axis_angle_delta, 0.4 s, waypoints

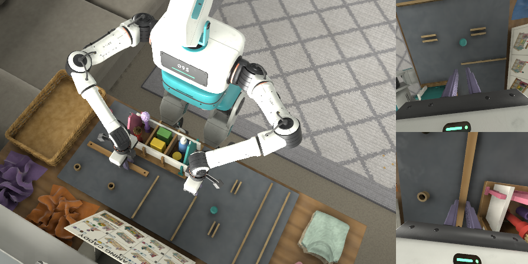R 477 -78 25, 0 0 -100, -100 -1 0, 21. L 461 239 128, 0 0 -100, 100 3 0, 24. Base. Camera 904 443 1583, -40 -20 -89, -49 87 3

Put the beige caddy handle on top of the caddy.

right position: -4.1 3.8 14.3; rotation: 0.73 -0.56 -0.39 0.1; gripper: 1.0
left position: 0.0 0.0 0.0; rotation: -0.40 0.67 0.62 0.1
base: 0.0 0.0 0.0
